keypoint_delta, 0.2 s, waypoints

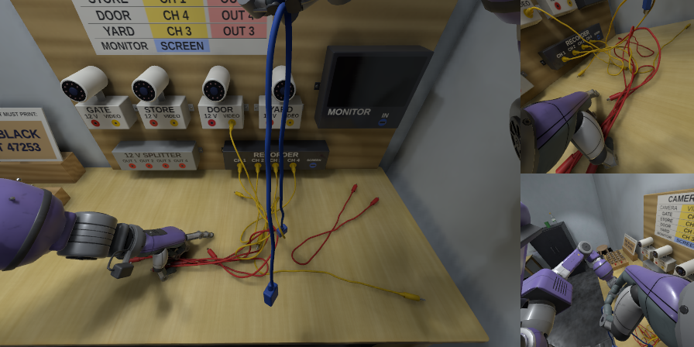R 11 19 149, -24 71 -67, -85 18 49, 0, tips 18 38 107, 19 51 108, 7 45 62, -10 43 56. L -192 522 238, 12 97 -20, -58 -9 -81, 52, tips 17 -27 106, 26 -143 97, 6 -43 74, -10 -40 66. Base. Head 0 43. Camera 515, 0 68 74, 100 0 0

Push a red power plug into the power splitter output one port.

R500500500t500507496i501493495m500500500r500500500 L500501500502500504497499497t500499501m500500500r500500499 B500500500
